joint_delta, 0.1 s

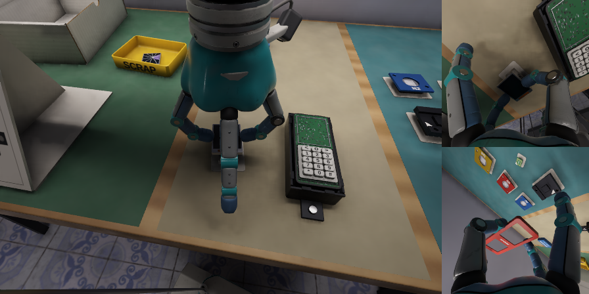R joints 101 61 -110 129 39 -55 9, 478 -181 164, 64 15 -76, -24 97 -1, 41, tips 0 -27 122, 80 0 120, 0 28 123, -87 0 113. L joints 101 30 -116 121 -101 48 45, 305 93 34, 0 -1 -100, 41 -91 1, 31, tips 0 22 111, 83 0 117, 0 -22 111, -86 0 117. Torso joints 470. Base. Head 24 52. Camera 145 30 236, 56 25 -79, 41 -91 0

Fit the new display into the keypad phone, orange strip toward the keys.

R499500500500500500500485t500525486i500500500m500461475r500500500 L507506505507510504496485t500492496i496500502m500511494r505500503 B500500500 E500500
